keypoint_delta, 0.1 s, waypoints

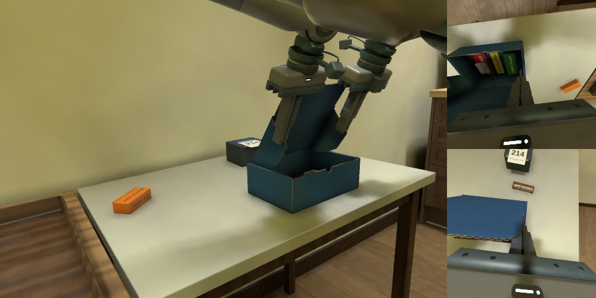R 310 157 815, -24 91 35, 86 3 51, 2. L 123 151 700, -21 92 33, -81 2 -58, 2. Base. Camera 322, -1 24 97, 100 6 0

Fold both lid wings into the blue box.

R503507494500496508492496503 L505506492499496512491496507 B501500500
